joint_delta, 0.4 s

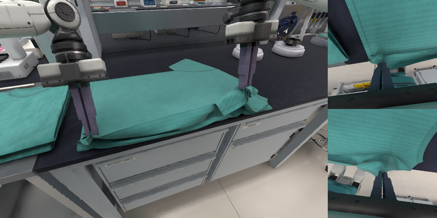R joints 117 21 -117 45 122 -116 7, 519 -270 961, -33 -8 -94, 24 -97 0, 4. L joints 118 32 -115 81 140 -101 58, 401 168 914, -49 -12 -86, 24 -97 0, 4. Torso joints 215. Base. Head -3 41. Camera 154 -4 1192, 75 -4 -66, -5 -100 0

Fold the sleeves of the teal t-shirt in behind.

R441422471352496520426499 L453467497405504460452500 E500500
